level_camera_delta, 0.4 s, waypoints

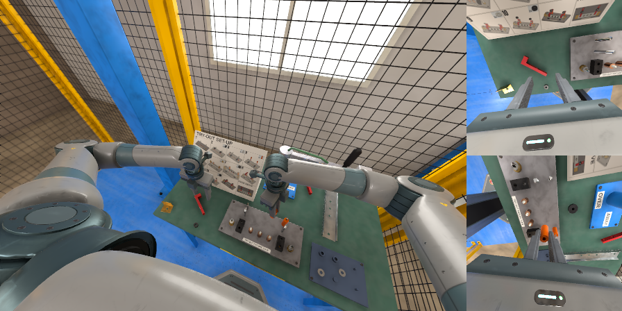R 173 638 269, 15 98 -13, 65 0 76, 21. L -145 655 358, 0 100 1, 92 0 -39, 60. Base. Camera 1667, 0 73 68, 100 0 0

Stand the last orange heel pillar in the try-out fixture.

R408515571501509499479 L500500500 B500500500
